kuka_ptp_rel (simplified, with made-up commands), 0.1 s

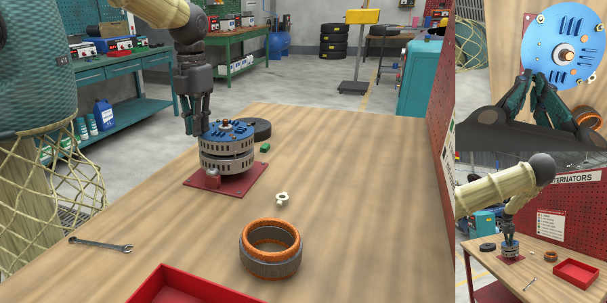R joints 126 47 43 118 -76 -63 -1, 653 -239 155, 1 0 -100, 86 -52 1, 9. Torso joints 702. Camera 802 -954 424, -10 90 -42, 100 9 -4

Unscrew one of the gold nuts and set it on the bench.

PTP_REL {A1 -0.06, A2 0.03, A3 0.04, A4 0.03, A5 -0.03, A6 -0.02, A7 -1.20}
GRIP(6.5)
